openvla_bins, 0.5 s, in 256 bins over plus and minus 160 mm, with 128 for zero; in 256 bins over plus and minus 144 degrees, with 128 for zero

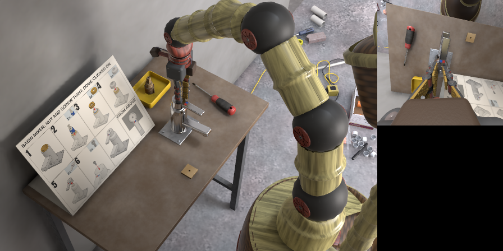R -26 -95 1686, 0 58 81, -37 75 -54, 14. Base. Camera 1493, 0 -58 -81

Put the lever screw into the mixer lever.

128 125 130 128 106 97 27 128 128 128
